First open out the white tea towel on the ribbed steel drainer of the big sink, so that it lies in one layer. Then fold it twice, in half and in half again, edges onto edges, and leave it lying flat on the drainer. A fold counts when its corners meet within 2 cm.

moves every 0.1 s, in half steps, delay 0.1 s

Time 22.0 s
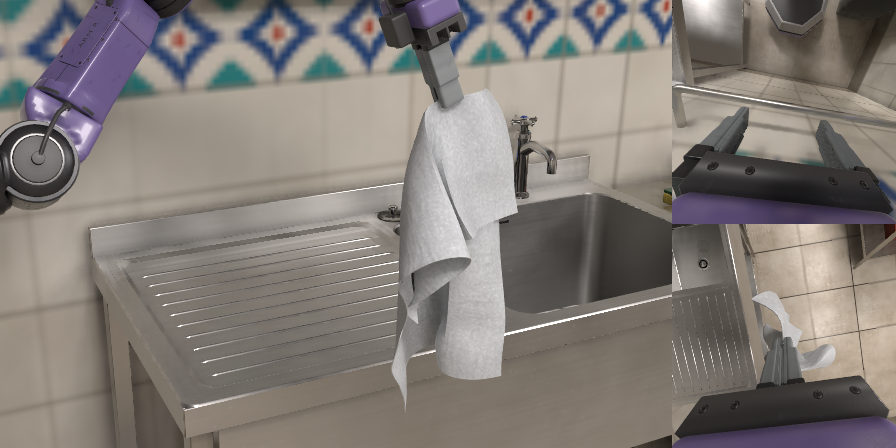C520 R534565521534594508543491410002e444531557 L303590603500600500410500457094e288536521

hold
hold
hold
hold
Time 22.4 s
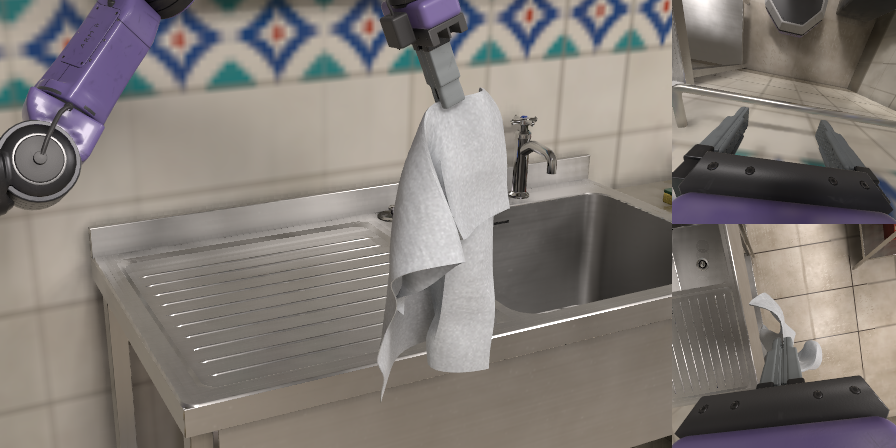C520 R535565521535594508543491410002e443531557 L303590603500600500410500457094e288536521

hold
hold
hold
hold
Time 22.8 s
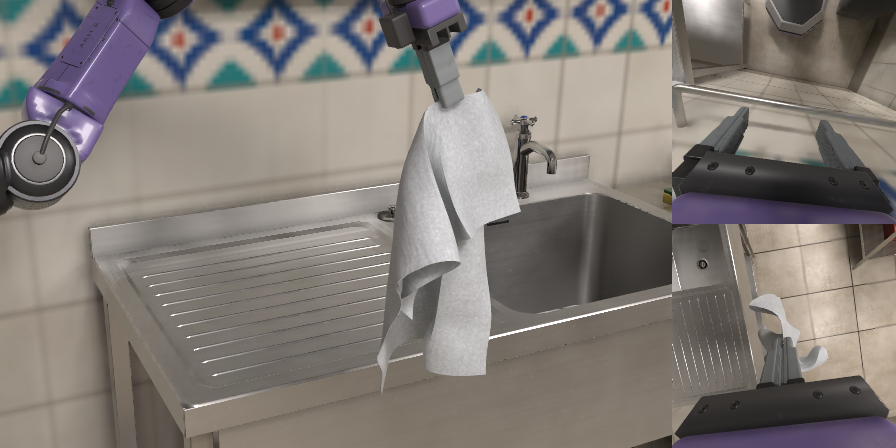C520 R534565521535594508543491410002e443531557 L303590604500600500410500457094e288536521

hold
hold
hold
hold
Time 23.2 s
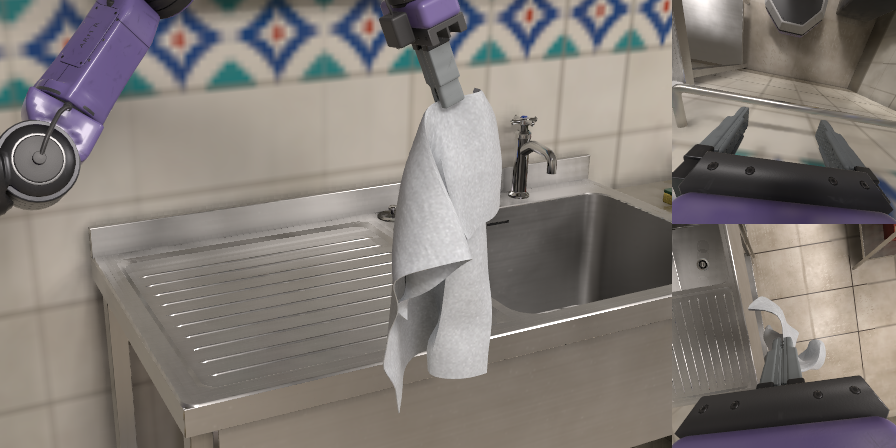C520 R534565521535593508543491410002e443531557 L303590603500600500410500457094e288536521

hold
hold
hold
hold
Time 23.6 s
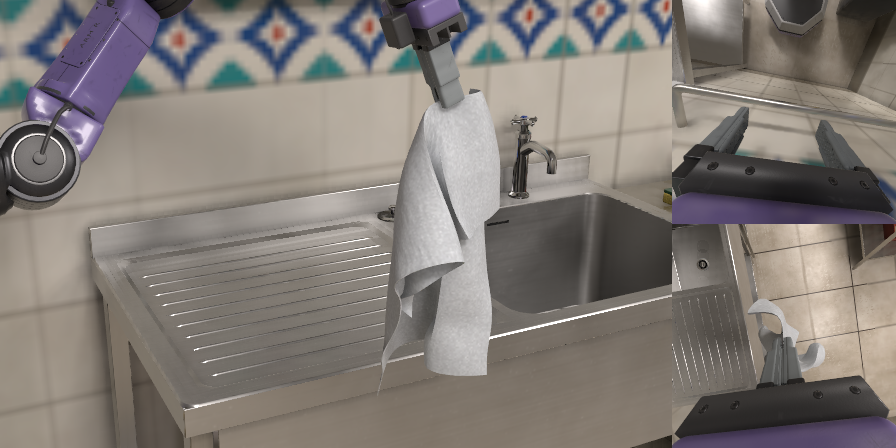C520 R534565521535594508543491410002e443531557 L303590604500600500410500457094e288536521

hold
hold
hold
hold
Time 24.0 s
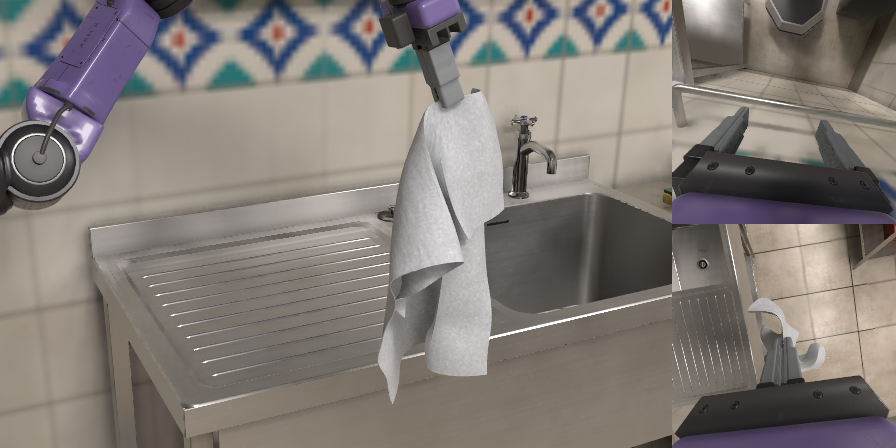C520 R534565521535594508543491410002e443531557 L303590604500600500410500457094e288536521

hold
hold
hold
hold
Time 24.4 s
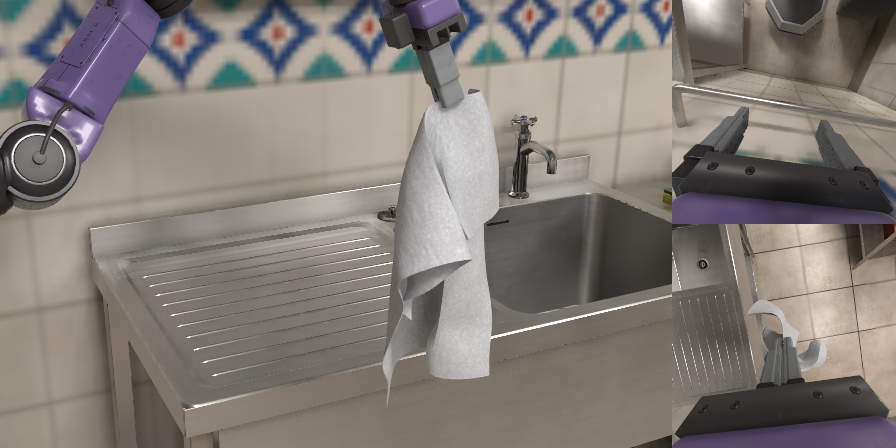C520 R534565521535594508543491410002e443531557 L303590604500600500410500457094e288536521

hold
hold
hold
hold
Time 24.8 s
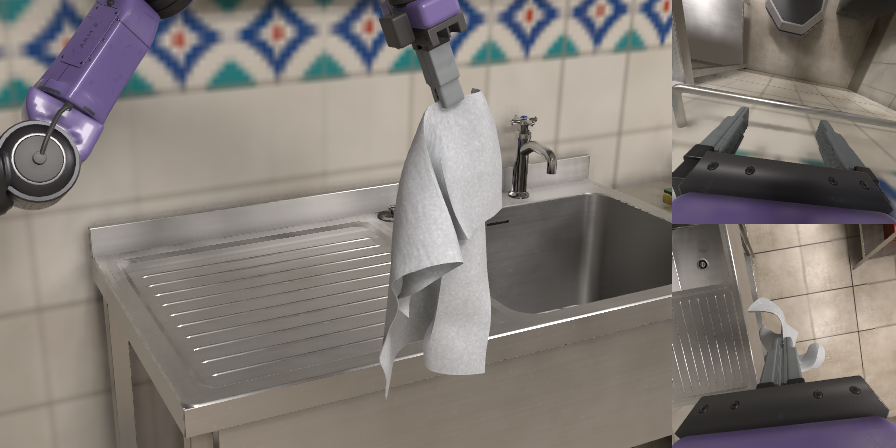C520 R534565521535594508543491410002e443531557 L303590604500600500410500457094e288536521

hold
hold
hold
hold
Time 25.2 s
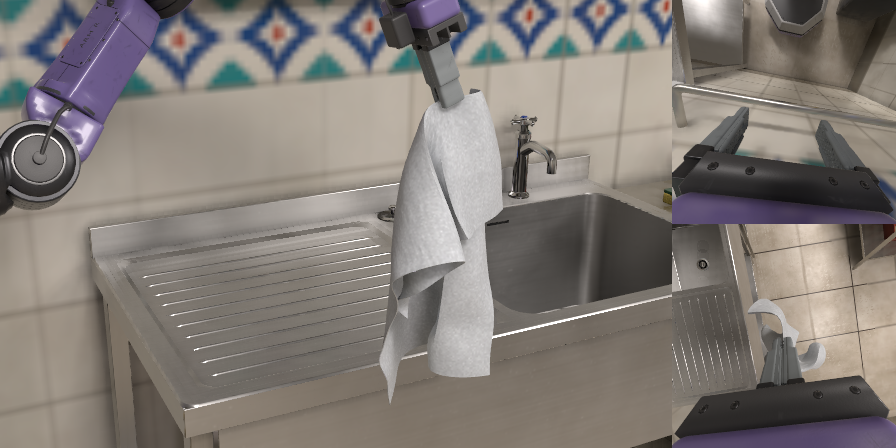C520 R534565521535594508543491410002e443531557 L303590604500600500410500457094e288536521

hold
hold
hold
hold
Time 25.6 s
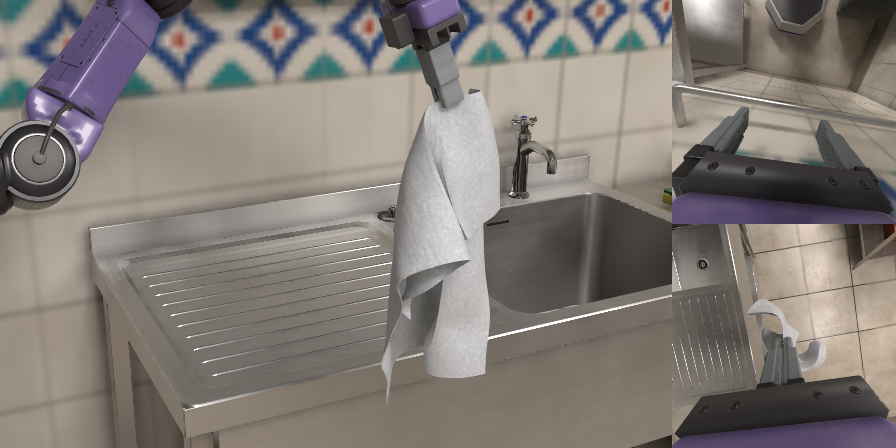C520 R534565521535594508543491410002e443531557 L303590604500600500410500457094e288536521

hold
hold
hold
hold
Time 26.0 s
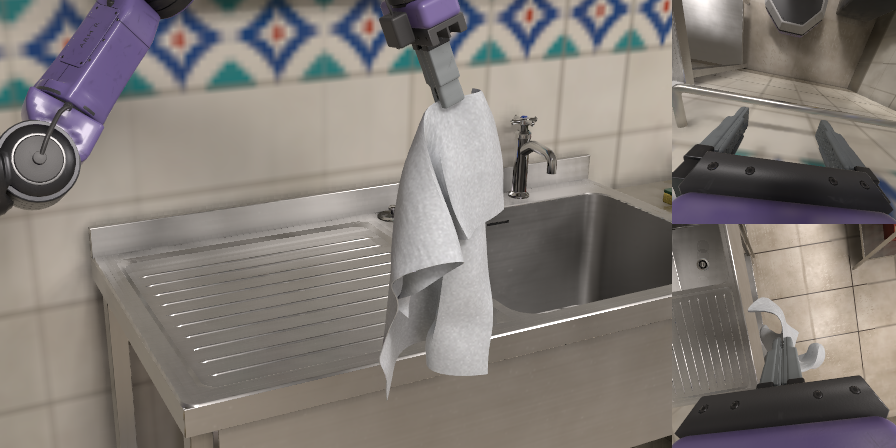C520 R534565521535594508543491410002e443531557 L303590604500600500410500457094e288536521

hold
hold
hold
hold
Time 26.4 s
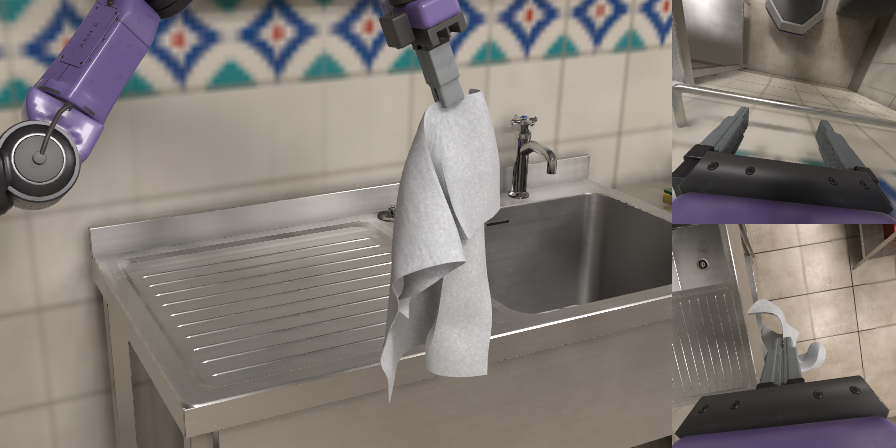C520 R534565521535594508543491410002e443531557 L303590604500600500410500457094e288536521

hold
hold
hold
hold
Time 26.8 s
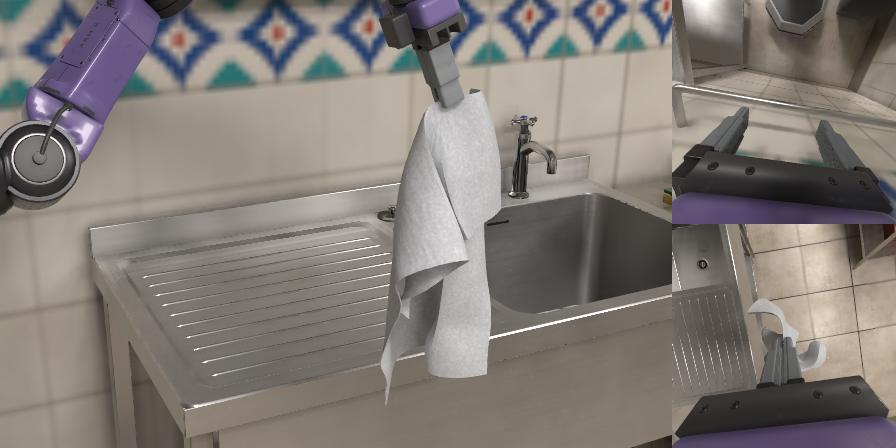C520 R534565521535594508543491410002e443531557 L303590604500600500410500457094e288536521

hold
hold
hold
hold
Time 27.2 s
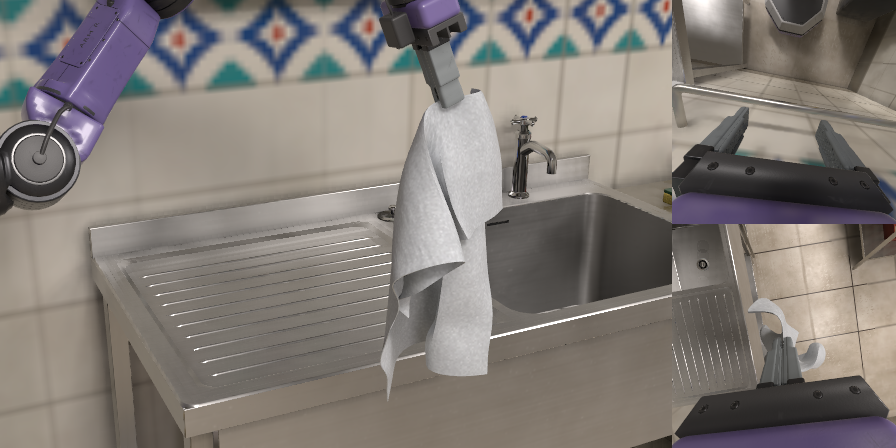C520 R534565521535594508543491410002e443531557 L303590604500600500410500457094e288536521

hold
hold
hold
hold
hold
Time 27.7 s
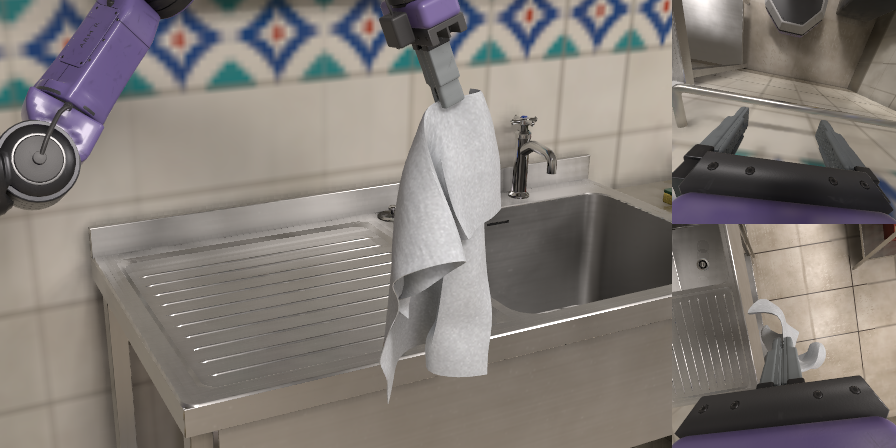C520 R534565521535594508543491410002e443531557 L303590604500600500410500457094e288536521

hold
hold
R497520501503502507500
R497546505509504512500
R495578509515506521500
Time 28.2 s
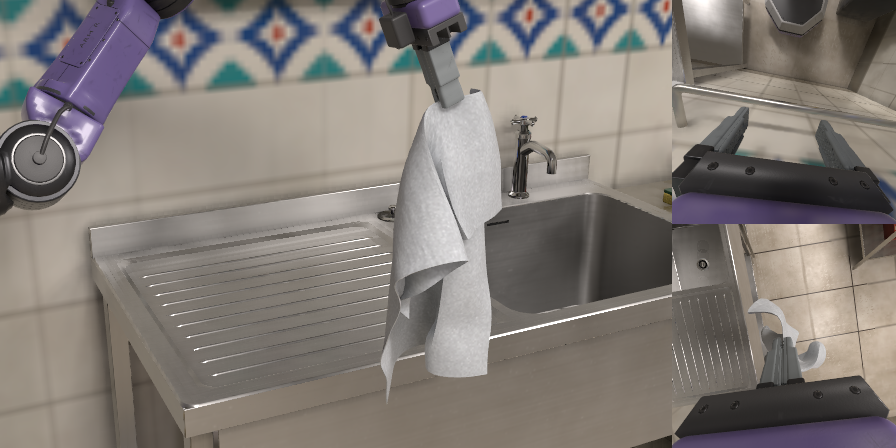C520 R534566521534594508543492410002e444531557 L303590604500600500410500457094e288536521

R494600513519506526500
R493614515521506531500e551538496
R492618516522506533500e563562508
R491618518522506533500e569582517
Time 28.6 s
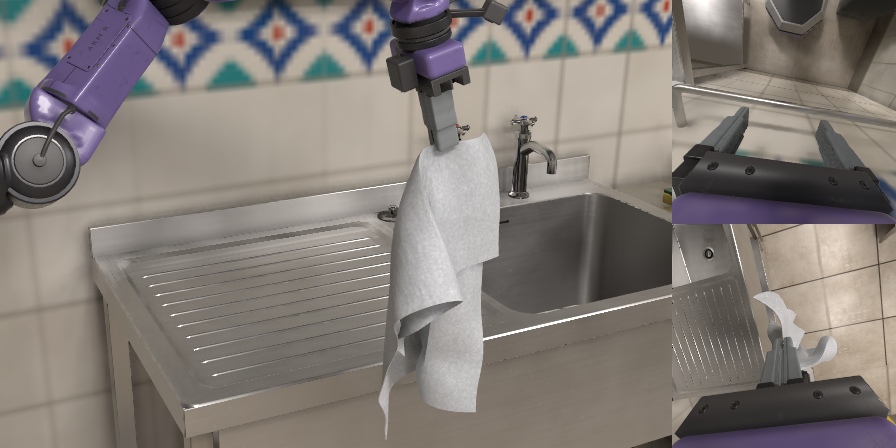C520 R533581523521596517540507409002e449534555 L303590603500600500410500457094e288536521

R491616523523506528500e563588520
R489616526520506524500e552586523
R488614528519504519500e536570518
R486612531518504513500e524560517
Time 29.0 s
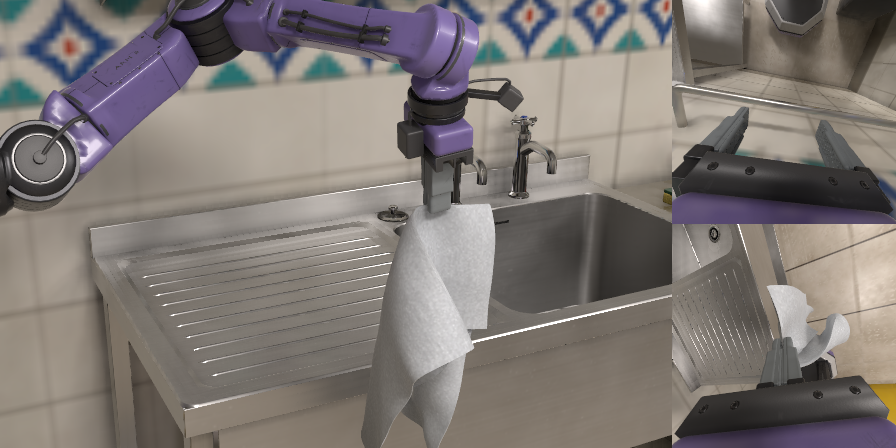C520 R532602527504596529534526409002e460549559 L303590604500600500410500457094e288536521

R485612533518504513500e520554513
R485610533518504513500e519548507
R486610534518504513500
R486608534516502512500 L500500500
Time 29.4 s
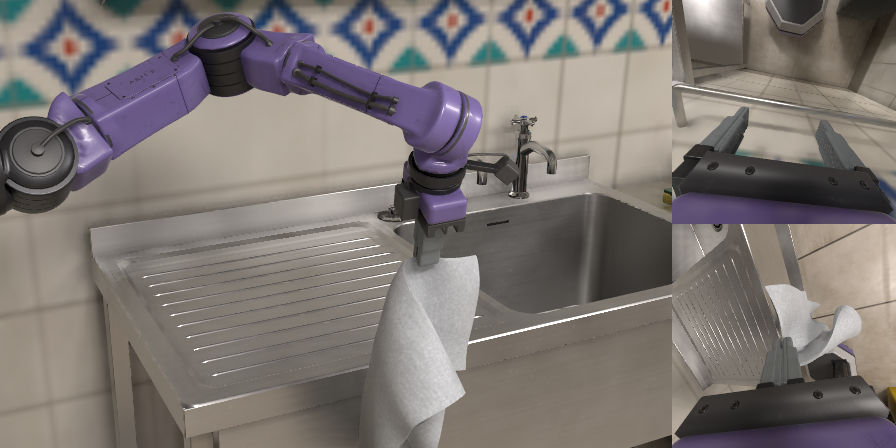C520 R529624533496592540528539412002e465560561 L303590604500600500410500457094e288536521

R487600532514502511500
R489580526514502508500
R491558518510502506500
R495532509
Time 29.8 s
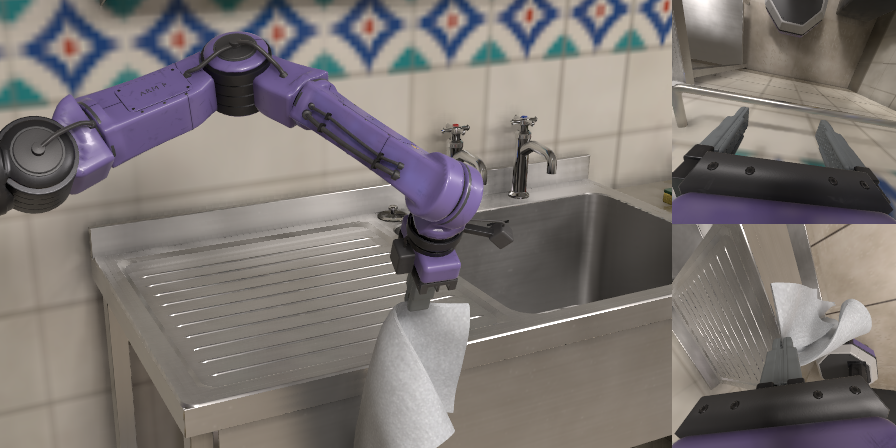C520 R527640538491588547525548416002e468564559 L303590604500600500410500457094e288536521

hold
hold
hold
hold
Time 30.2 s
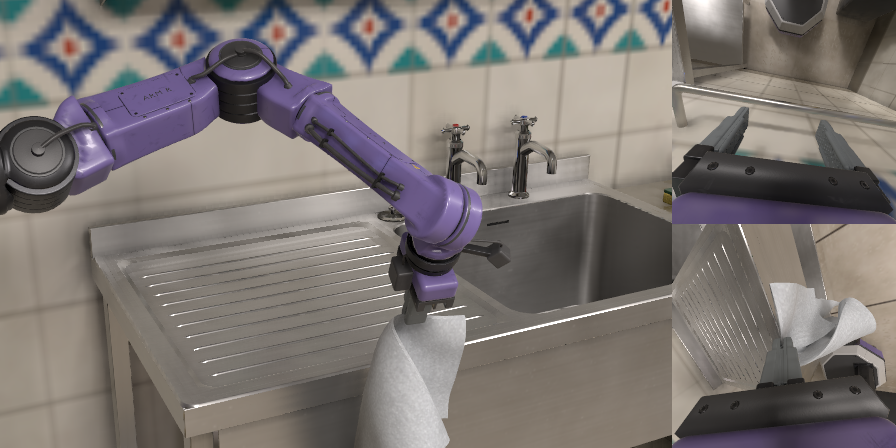C520 R527644540490586549523550417002e469566559 L303590604500600500410500457094e288536521

hold
hold
hold
hold
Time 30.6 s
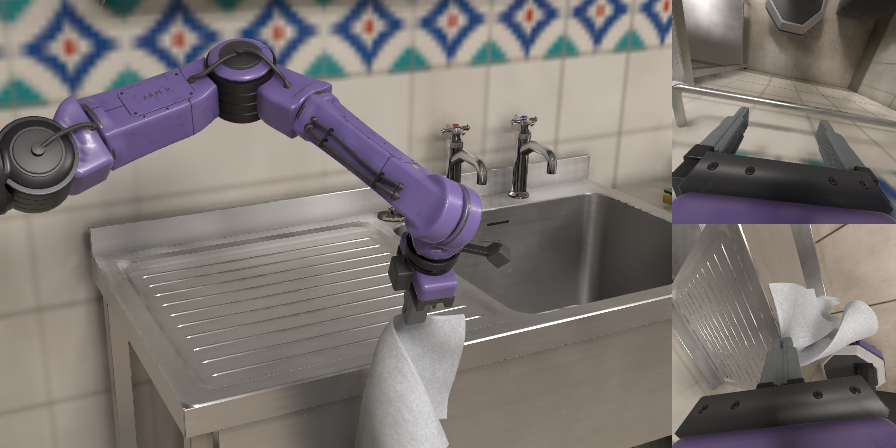C520 R527644540490587549523550417002e469566559 L303590604500600500410500457094e288536521

R498498499
hold
hold
hold
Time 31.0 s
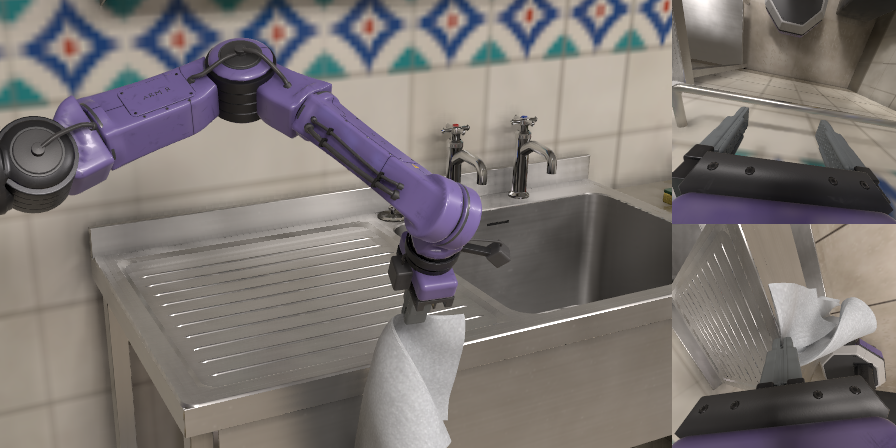C520 R527644540490587549523550417002e469566559 L303590604500600500410500457094e288536521

hold
hold
hold
hold
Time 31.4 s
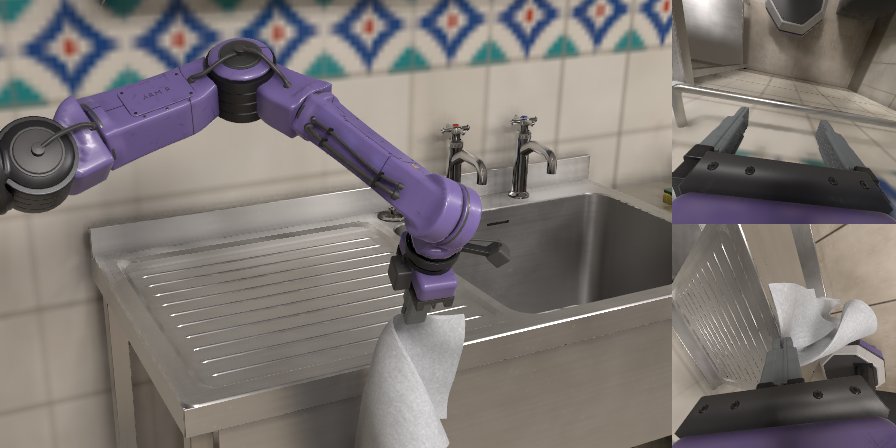C520 R527644540490587549523550417002e469566559 L303590604500600500410500457094e288536521

hold
hold
hold
hold
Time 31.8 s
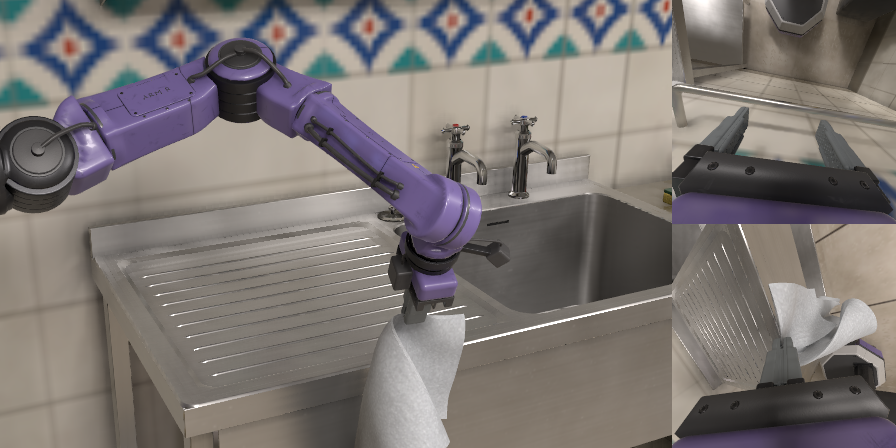C520 R527644540490587549523550417002e469566559 L303590604500600500410500457094e288536521

hold
hold
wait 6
R494520513
R487542529497498501500
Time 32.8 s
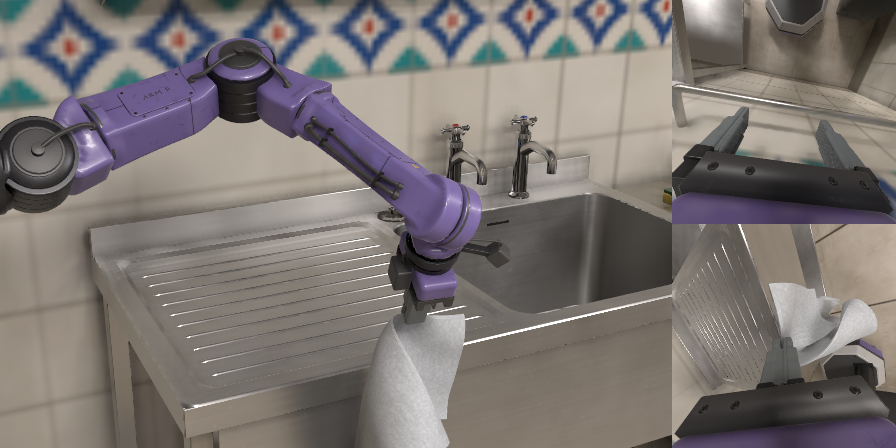C520 R527644540490587549524550417002e469566559 L303590604500600500410500457094e288536521

R476566546496496502500
R473576556493492503500
R468576563493492503500
R468562567493490500500
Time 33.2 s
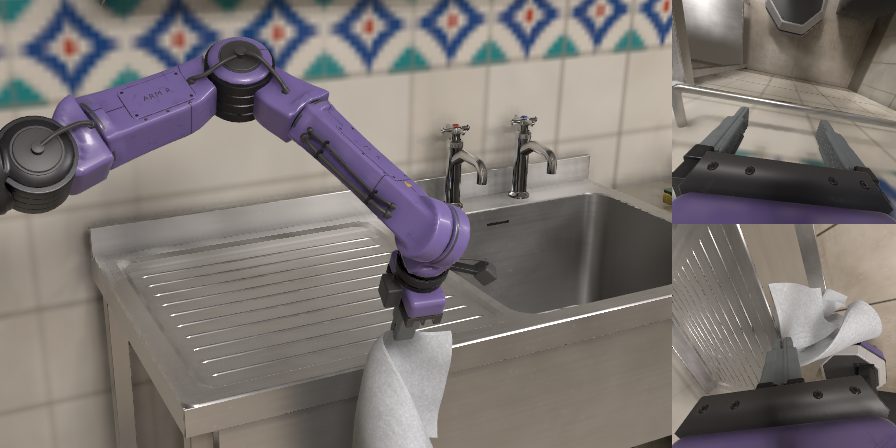C520 R522657549487588546526548416002e467566561 L303590604500600500410500457094e288536521

R467534569489488498500
R467510569486486496500
R468498563476486490500
R469500558468486487500
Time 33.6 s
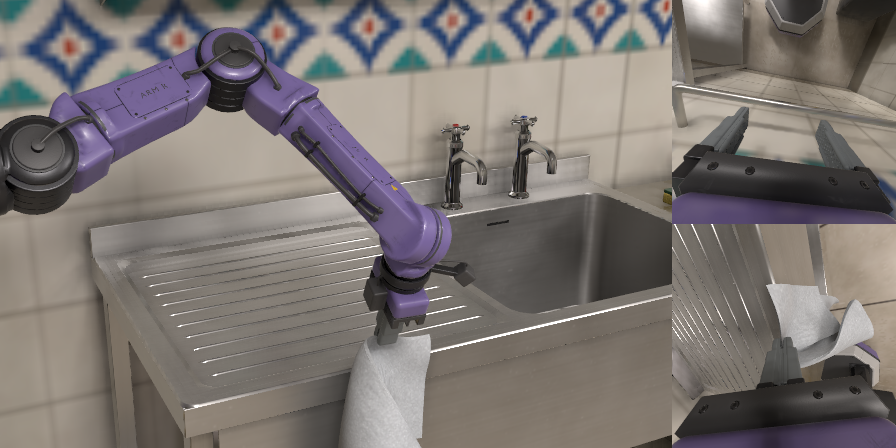C520 R517661561486592538533540415002e462562566 L303590604500600500410500457094e288536521

R471504555461486483500e432472552
R474508554460488485500
R477510549459492482500
R480510544458496481500
